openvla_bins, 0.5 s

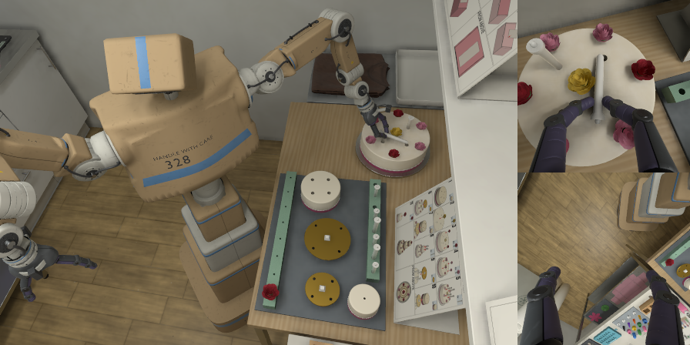R -461 253 916, 11 58 81, 87 -45 20, 126, tips 0 -74 146, 0 74 147. L 492 -148 1531, 59 64 49, -42 76 -49, 10, tips 0 5 145, 0 -21 146. Base. Camera 1322, -11 -58 -81

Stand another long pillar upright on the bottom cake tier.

128 128 128 128 128 128 255 128 128 128 128 128 128 127 121 117 126 127 126 0 128 128 128 128 129 128 128 128 128
